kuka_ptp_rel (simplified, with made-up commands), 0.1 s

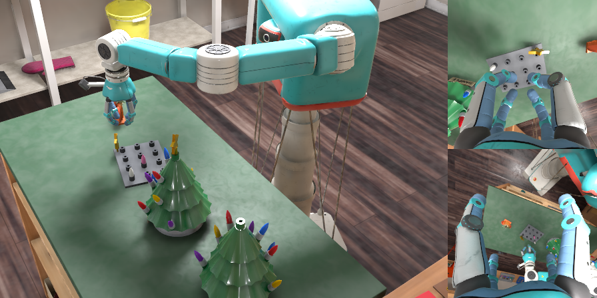R joints 121 49 -59 89 128 -116 -9, 341 -120 489, 0 0 -100, 1 100 0, 126, tips 0 -73 123, 72 0 123, 0 72 123, -72 0 123. L joints 89 37 -80 64 -85 85 -7, 578 173 152, 2 1 -100, 62 -79 0, 27, tips 0 20 123, 20 0 123, 0 -20 123, -20 0 123. Torso joints 488. Base. Camera 534 1375 970, -15 -77 -62, -98 18 1

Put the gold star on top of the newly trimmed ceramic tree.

L: PTP_REL {A1 -0.44, A2 -4.23, A3 -0.24, A4 -6.43, A5 -0.09, A6 -0.54, A7 -2.50}
L: GRIP(27.1)
